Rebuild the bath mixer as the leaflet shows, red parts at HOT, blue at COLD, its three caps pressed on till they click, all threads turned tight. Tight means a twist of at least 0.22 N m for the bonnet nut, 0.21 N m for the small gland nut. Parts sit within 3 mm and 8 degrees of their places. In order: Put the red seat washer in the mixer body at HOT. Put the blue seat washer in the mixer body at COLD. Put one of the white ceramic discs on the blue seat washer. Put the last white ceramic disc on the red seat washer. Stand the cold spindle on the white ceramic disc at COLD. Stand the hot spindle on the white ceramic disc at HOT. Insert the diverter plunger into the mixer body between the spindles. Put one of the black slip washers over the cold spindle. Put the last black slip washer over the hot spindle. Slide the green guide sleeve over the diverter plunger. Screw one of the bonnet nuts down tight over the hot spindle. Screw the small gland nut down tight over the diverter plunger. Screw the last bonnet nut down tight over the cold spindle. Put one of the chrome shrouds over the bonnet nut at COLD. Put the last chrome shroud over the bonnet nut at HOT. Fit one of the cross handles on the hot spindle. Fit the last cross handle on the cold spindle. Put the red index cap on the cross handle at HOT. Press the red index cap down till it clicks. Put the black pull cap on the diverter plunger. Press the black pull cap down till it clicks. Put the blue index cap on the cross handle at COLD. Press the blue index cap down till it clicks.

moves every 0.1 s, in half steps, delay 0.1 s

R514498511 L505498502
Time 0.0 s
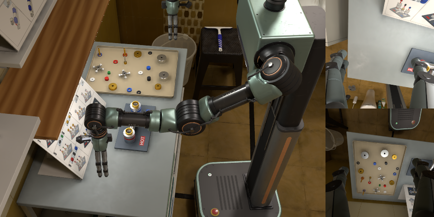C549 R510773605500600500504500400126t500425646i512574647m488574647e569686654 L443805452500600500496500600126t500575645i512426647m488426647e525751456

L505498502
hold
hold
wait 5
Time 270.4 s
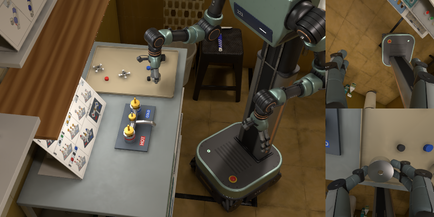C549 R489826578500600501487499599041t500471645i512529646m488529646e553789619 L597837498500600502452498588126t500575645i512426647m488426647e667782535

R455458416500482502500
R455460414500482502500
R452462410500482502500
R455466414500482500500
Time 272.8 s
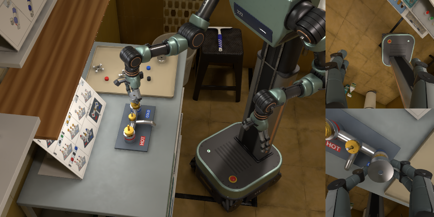C549 R467818539500600501456499590041t500471645i512529646m488529646e531770585 L597837498500600502452498588126t500575645i512426647m488426647e667782535

R502510500
R502508500
R502506500
R502502500
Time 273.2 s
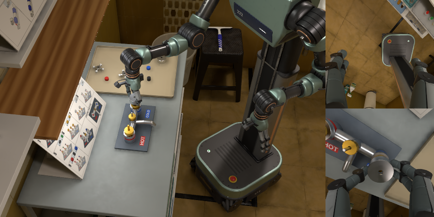C549 R468821539500600501456499590041t500471645i512529646m488529646e531770586 L597837498500600502452498588126t500575645i512426647m488426647e667782535

hold
hold
R502504500
R502510500
R502518502
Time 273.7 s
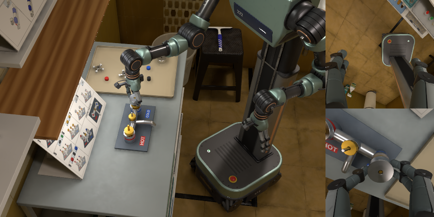C549 R468822539500600501456499590041t500471645i512529646m488529646e531770586 L597837498500600502452498588126t500575645i512426647m488426647e667782535

R502522502
R502520502
R502516500
R502510500
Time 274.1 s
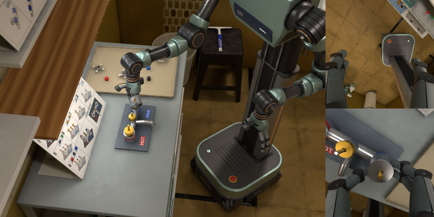C549 R468826539500600501456499590041t500471645i512529646m488529646e531771586 L597837498500600502452498588126t500575645i512426647m488426647e667782535

R502504500
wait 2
Rt500512497i500490498m500490498
R502498500t500504499i500497499m500497499
Rt500499500i500501500m500501500
Rt500498500i500502500m500502500
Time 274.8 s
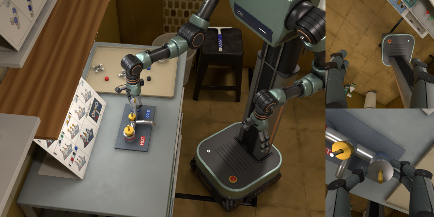C549 R468828539500600501456499590044t500469645i512530646m488530646e531771586 L597837498500600502452498588126t500575645i512426647m488426647e667782535

Rt500497500i500503500m500503500
Rt500497500i500503500m500503500
hold
Rt500498500i500502500
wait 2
R502484502t500499500
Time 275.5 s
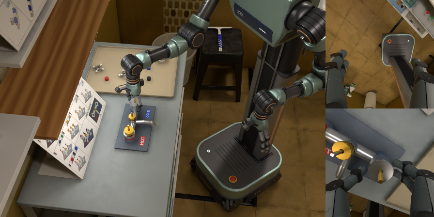C549 R467828539500600501456499590051t500466645i512534646m488534646e531771586 L597837498500600502452498588126t500575645i512426647m488426647e667782535

R504466504
R506448510
R511440524
R520456557498498500500
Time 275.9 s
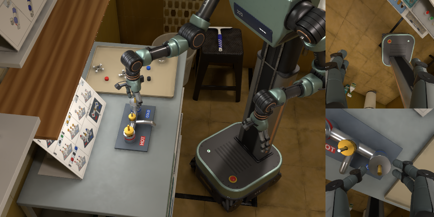C549 R468820540500600500456499590052t500465645i512534646m488534646e532772587 L597837498500600502452498588126t500575645i512426647m488426647e667782535

R531480589500496500500
R536498607500494500500
R536506607500494498500
R536512607502494498500
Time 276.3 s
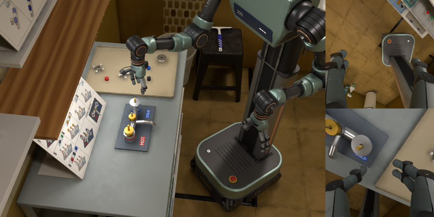C549 R473816556499600500454500589052t500465645i512534646m488534646e538780598 L597837498500600502452498588126t500575645i512426647m488426647e667782535

R536514601502492500500
R536518603500492500500
R536520603500494500500
R534522605500494500500
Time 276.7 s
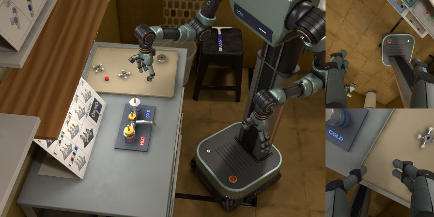C549 R481819579499600500449500586052t500465645i512534646m488534646e544787621 L597837498500600502452498588126t500575645i512426647m488426647e667782535

R534522605500494498500
R534522601500494498500
R536526603502492500500
R536526601500492500500
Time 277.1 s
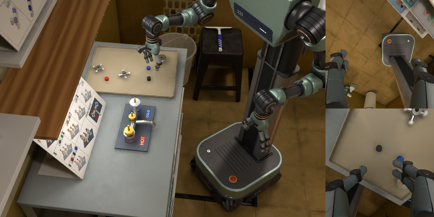C549 R488824602500600500446500584052t500465645i512534646m488534646e548783652 L597837498500600502452498588126t500575645i512426647m488426647e667782535

R534526597500494500500
R529526587500494500500
R525524571500494498500
R518518547500494498500
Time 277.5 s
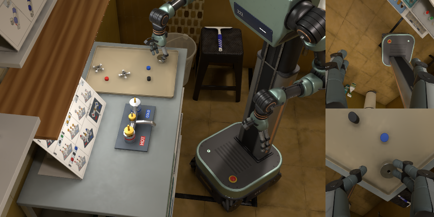C549 R496831625500600500441500580052t500465645i512534646m488534646e547757685 L597837498500600502452498588126t500575645i512426647m488426647e667782535

R509514528500496500500
R504508512
hold
hold
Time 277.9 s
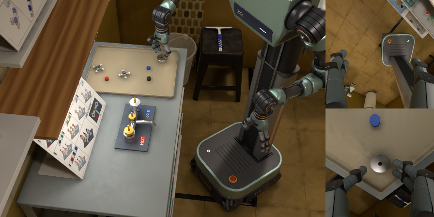C549 R498834630500600500439500579052t500465645i512534646m488534646e546752689 L597837498500600502452498588126t500575645i512426647m488426647e667782535

hold
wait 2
R500500496
hold
R500498498
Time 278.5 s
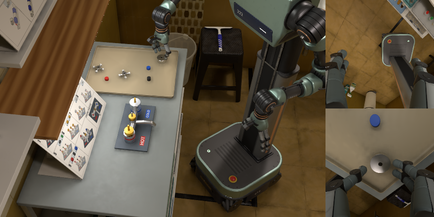C549 R498834630500600500439500579052t500465645i512534646m488534646e546752688 L597837498500600502452498588126t500575645i512426647m488426647e667782535

hold
hold
R500508500
R502518498500498500500
R502524498
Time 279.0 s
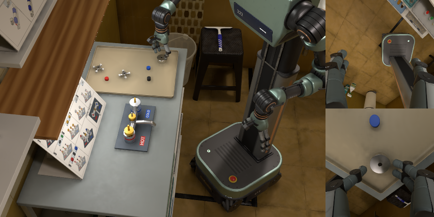C549 R497836630500600500439500579052t500465645i512534646m488534646e548755687 L597837498500600502452498588126t500575645i512426647m488426647e667782535

R502528498
R502526498
R502520498
R500512498
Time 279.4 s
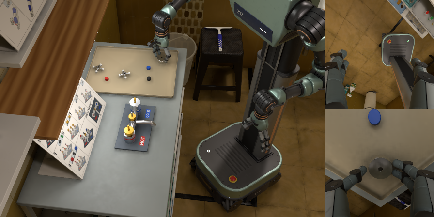C549 R498842630500600500438500579052t500465645i512534646m488534646e552761683 L597837498500600502452498588126t500575645i512426647m488426647e667782535

R500506498
hold
R502500500
hold
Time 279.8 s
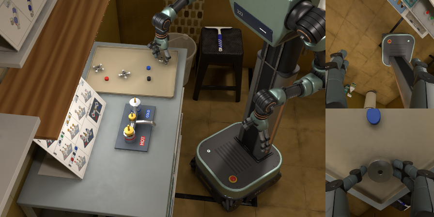C549 R497843630500600500438500579052t500465645i512534646m488534646e552762683 L597837498500600502452498588126t500575645i512426647m488426647e667782535

hold
R502498498t500504500i500496500m500496500
Rt500505500i500495500m500495500
hold
R502498498t500505500i500495500m500496500
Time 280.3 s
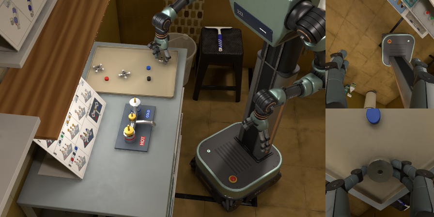C549 R498843630500600500438500579045t500468645i512531646m488530646e553762683 L597837498500600502452498588126t500575645i512426647m488426647e667782535

Rt500500501i500500501m500500501
Rt500506499i500496499m500496499
R502498498t500512497i500491498m500491498
Rt500517495i500487497m500487497
R502496498
R502490498t500517495i500487497m500486497
R500480496
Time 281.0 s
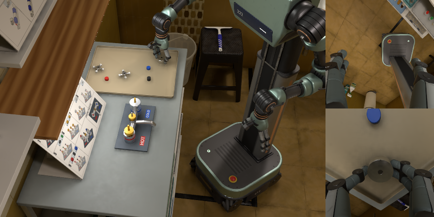C549 R498843630500600500438500579042t500470645i512529646m488529646e553762683 L597837498500600502452498588126t500575645i512426647m488426647e667782535

R491468484
R483456469i500487497m500487497
R468452445502502500500
R457452424502506500500
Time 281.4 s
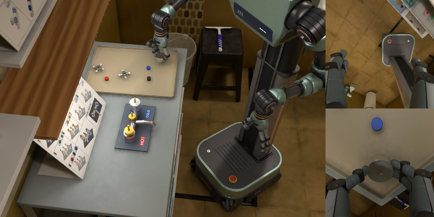C549 R495835626500600500438500579041t500470645i512529646m488529646e549765679 L597837498500600502452498588126t500575645i512426647m488426647e667782535

R451454414500508500500
R449458412500508500500
R449462414500508500500
R449460412500508502500
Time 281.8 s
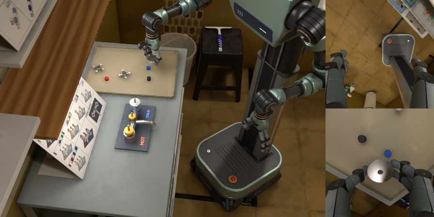C549 R484826607500600500443500582041t500470645i512529646m488529646e543780654 L597837498500600502452498588126t500575645i512426647m488426647e667782535

R448460410500508502500
R448462410502510500500
R449462412502510500500
R449462412500508502500
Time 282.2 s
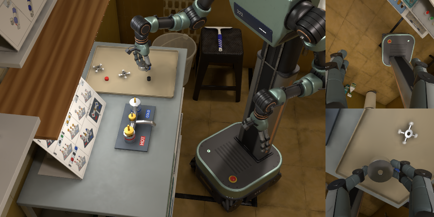C549 R474819591500600500448500585041t500470645i512529646m488529646e536783633 L597837498500600502452498588126t500575645i512426647m488426647e667782535

R457468426500508502500
R463472435500510502500
R476480455500508502500
R485486469498506500500
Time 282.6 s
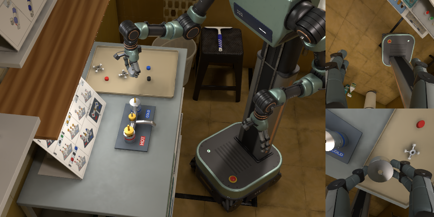C549 R463812573500600501454500589041t500470645i512529646m488529646e527778610 L597837498500600502452498588126t500575645i512426647m488426647e667782535

R493492486
hold
R502498500500500502500
hold
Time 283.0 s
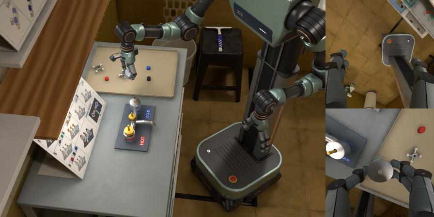C549 R461811570501600500456500590041t500470645i512529646m488529646e526777609 L597837498500600502452498588126t500575645i512426647m488426647e667782535

hold
hold
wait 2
R504496502
hold
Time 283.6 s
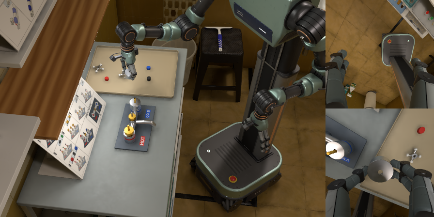C549 R461811570500600500456500590041t500470645i512529646m488529646e526777609 L597837498500600502452498588126t500575645i512426647m488426647e667782535

hold
hold
B501500504
B503499516
B505498533
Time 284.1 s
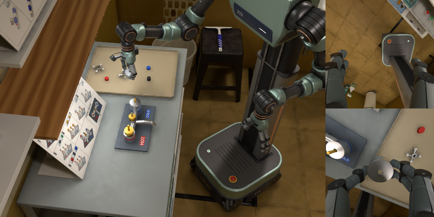C549 R461811570500600500456500590041t500470645i512529646m488529646e526777609 L597837498500600502452498587126t500575645i512426647m488426647e667782535

B508498550
B510497561
B511497566
B510497565
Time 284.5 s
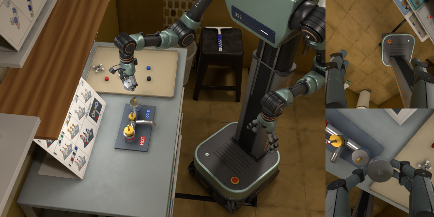C549 R462811544500600500442500581041t500470645i512529646m488529646e518777591 L608837495499600502438498579126t500575645i512426647m488426647e671782544

B510498560
B508498550
B505498534
B502499517
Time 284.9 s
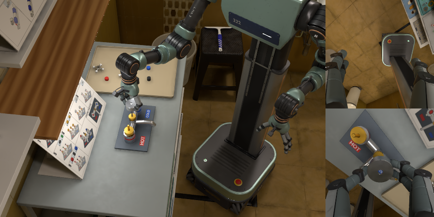C549 R466811519500600500430500571041t500470645i512529646m488529646e515777577 L618837494499600502427498568126t500575645i512426647m488426647e673782551

hold
hold
hold
hold
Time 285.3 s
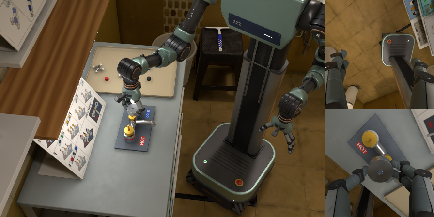C549 R468811515500600500428500569041t500470645i512529646m488529646e515777574 L620837494499600502425498566126t500575645i512426647m488426647e673782553

hold
R499498496
R497500489
R492502472
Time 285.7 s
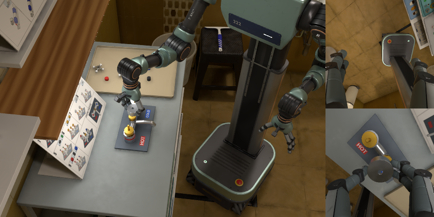C549 R467811514500600500428500569041t500470645i512529646m488529646e515776573 L620837494499600502425498566126t500575645i512426647m488426647e673782553

R488502458
R484506451
R482508450
R488506460
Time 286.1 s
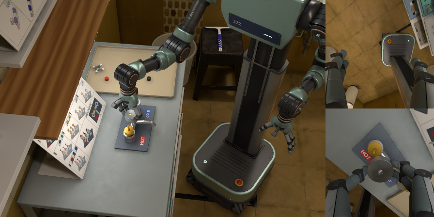C549 R465812507500600500428500569041t500470645i512529646m488529646e514772566 L620837494499600502425498566126t500575645i512426647m488426647e673782553

R493504475
R499502491
R500500500
R501498503
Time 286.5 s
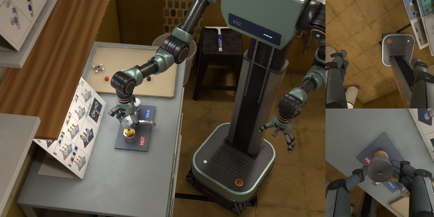C549 R463814500500600500428500569041t500470645i512529646m488529646e512768561 L620837494499600502425498566126t500575645i512426647m488426647e673782553

hold
hold
R501500503
R501504503
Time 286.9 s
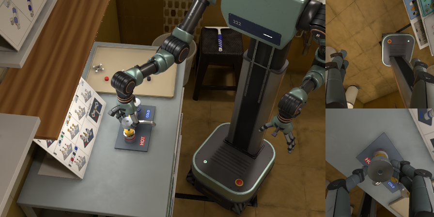C549 R462814500500600500428500569041t500470645i512529646m488529646e512768561 L620837494499600502425498566126t500575645i512426647m488426647e673782553

R501506504
R503508505
R503512505
R503514503
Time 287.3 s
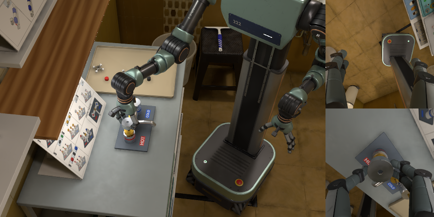C549 R462816501500600500428500569041t500470645i512529646m488529646e512769562 L620837494499600502425498566126t500575645i512426647m488426647e673782553

R502514501
R502512501
R501510503
R501508503
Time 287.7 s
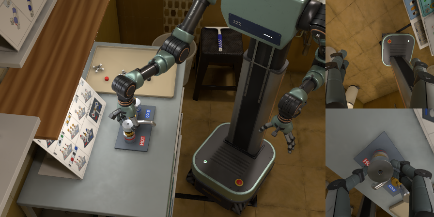C549 R463820501500600500428500569041t500470645i512529646m488529646e513769562 L620837494499600502425498566126t500575645i512426647m488426647e673782553

R500504500
R500502500
hold
hold
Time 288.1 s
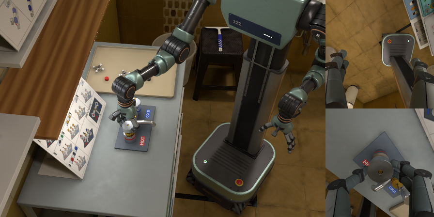C549 R462821501500600500428500569041t500470645i512529646m488529646e513769562 L620837494499600502425498566126t500575645i512426647m488426647e673782553

hold
R501504503
R501510503
R501518503
R501522503
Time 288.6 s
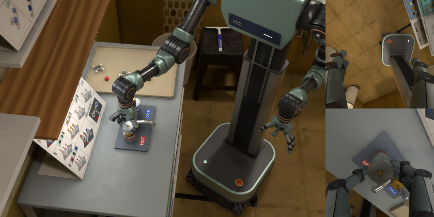C549 R462824501500600500428500569041t500470645i512529646m488529646e513769562 L620837494499600502425498566126t500575645i512426647m488426647e673782553

R502520501
R502516501
R502508501
R501504503
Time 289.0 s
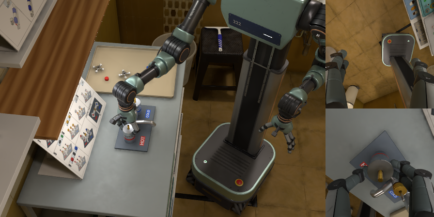C549 R463828501500600500428500569041t500470645i512529646m488529646e513769562 L620837494499600502425498566126t500575645i512426647m488426647e673782553

R501500503
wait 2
Rt500508499i500493499m500493499
Rt500501500i500499500m500499500
Rt500499500i500502500m500501500
Rt500498500i500503500m500503500
Rt500497500i500504500m500504500
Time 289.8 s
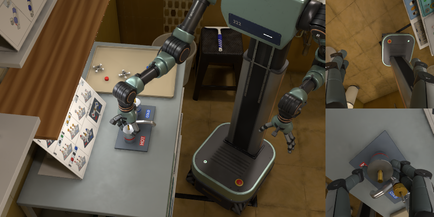C549 R463828501500600500428500569044t500469646i512530647m488530647e513769562 L620837494499600502425498566126t500575645i512426647m488426647e673782553

Rt500497500
hold
Rt500498500
Ri500501500m500501500
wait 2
R502484501t500503500i500498500m500498500
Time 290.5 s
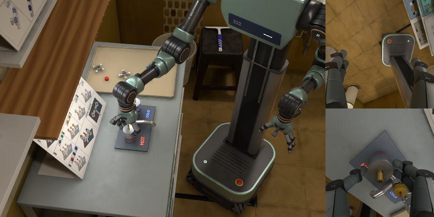C549 R463828501500600500428500569052t500465646i512534647m488534647e513769562 L620837494499600502425498566126t500575645i512426647m488426647e673782553

R501466503t500508499i500494499m500494499
R499446510t500503500i500498500m500498500
R493436523t500499500
R481444553498502499500
